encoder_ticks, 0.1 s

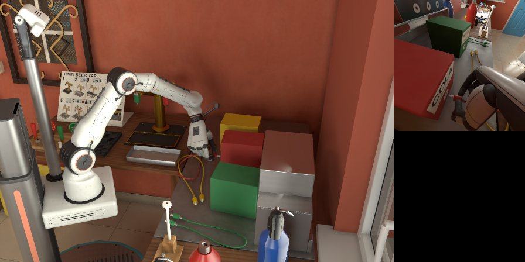R joints -24 36 88 -57 82 146, 679 117 40, 45 -2 -89, -48 -85 -23, 2, tips 25 50 155, 25 83 157, 9 64 89, -15 61 80, -32 59 72. Torso joints 409. Base. Camera 179 -1450 1072, 23 85 -48, 96 -27 -2
1774,2456,3052,1404,2980,3712,2,25,50,155,25,83,157,9,64,89,-15,61,80,-32,59,72,409,0,0,2048

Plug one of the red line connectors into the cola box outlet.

1782,2466,3034,1402,2983,3697,0,29,82,136,33,53,137,9,63,90,-15,61,79,-31,59,73,409,0,0,2048
